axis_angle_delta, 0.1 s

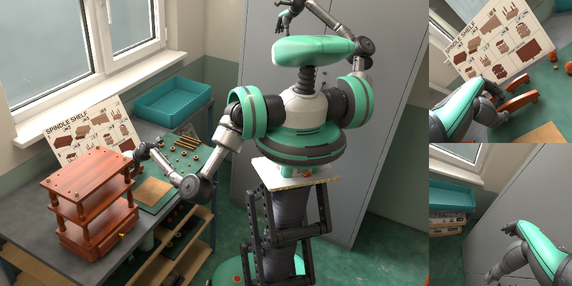R 556 -169 571, 0 0 -100, 100 0 0, 96, tips 15 -12 123, 21 106 124, 4 106 125, -13 107 122, -28 104 102. L 332 602 78, 11 11 -99, -70 -69 -16, 28, tips 15 -26 124, 23 -68 126, 6 -69 125, -10 -40 66, -22 -39 59. Base. Camera -981 619 1112, 79 -24 -57, -27 -96 3

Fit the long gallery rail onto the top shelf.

right position: 0.0 0.0 0.0
left position: 0.0 0.1 -1.7; gripper: 2.8; thumb: 0.0 0.0 0.0; index: 0.0 0.0 0.0; middle: 0.0 0.0 0.0; ring: 0.0 0.0 0.0; little: 0.0 0.0 0.0
base: 0.0 0.0 0.0
